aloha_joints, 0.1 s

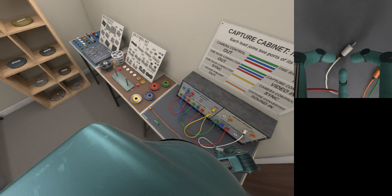R joints 38 13 100 10 -74 166, 431 -255 882, 0 0 -100, -92 40 0, 33, tips 0 -25 136, 21 12 136, -22 13 136. Torso joints 732. Base. Camera 81 48 1614, 40 37 -84, 68 -73 0
[0.669, 0.225, 1.751, 0.172, -1.295, 2.897, 0.23, 0.000, -0.025, 0.136, 0.021, 0.012, 0.136, -0.022, 0.013, 0.136, 0.732, 0.000, 0.000, 0.000]

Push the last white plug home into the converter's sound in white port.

[0.663, 0.208, 1.711, 0.149, -1.234, 2.924, 0.23, 0.000, -0.025, 0.136, 0.021, 0.013, 0.136, -0.022, 0.012, 0.136, 0.732, 0.000, 0.000, 0.000]
